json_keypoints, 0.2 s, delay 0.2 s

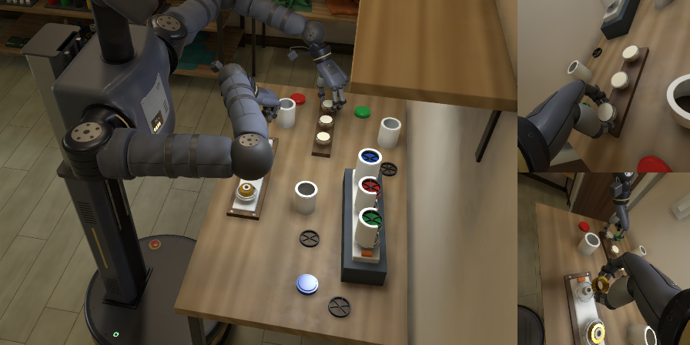R 344 187 125, 0 0 -100, 64 76 0, 29, tips 14 25 124, 23 69 125, 6 70 125, -10 42 56, -22 42 51. L 517 404 47, 2 -1 -100, -77 64 -2, 38, tips 14 -20 124, 23 -73 125, 6 -73 125, -10 -43 56, -22 -42 51. Base. Camera 572 -934 1075, -14 69 -71, 98 21 0
{"right": {"points": [343.8, 187.6, 245.4, 327.8, 168.3, 125.4, 359.5, 206.0, 125.3], "thumb": [14.5, 24.9, 124.1], "index": [23.4, 68.8, 125.0], "middle": [6.1, 69.6, 125.0], "ring": [-9.8, 42.3, 56.2], "little": [-21.9, 41.6, 51.3]}, "left": {"points": [515.3, 405.3, 167.2, 494.9, 423.0, 46.7, 539.7, 385.5, 47.8], "thumb": [14.4, -19.6, 124.5], "index": [23.4, -73.1, 125.5], "middle": [5.6, -73.0, 125.3], "ring": [-10.0, -42.9, 55.9], "little": [-21.9, -41.6, 50.7]}, "base": [0.0, 0.0, 0.000]}

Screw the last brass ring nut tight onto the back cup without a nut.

{"right": {"points": [341.6, 185.2, 211.5, 330.3, 171.6, 91.5, 352.6, 198.0, 91.4], "thumb": [15.1, 37.9, 121.1], "index": [22.7, 62.6, 124.3], "middle": [6.0, 62.9, 123.0], "ring": [-9.8, 42.5, 56.0], "little": [-21.6, 41.6, 51.3]}, "left": {"points": [515.2, 405.2, 167.2, 500.4, 418.2, 46.8, 534.0, 390.0, 47.6], "thumb": [15.2, -34.7, 121.6], "index": [22.9, -65.4, 123.4], "middle": [5.8, -66.9, 123.9], "ring": [-10.1, -43.2, 55.8], "little": [-21.2, -40.8, 51.4]}, "base": [-0.1, 0.0, 0.000]}
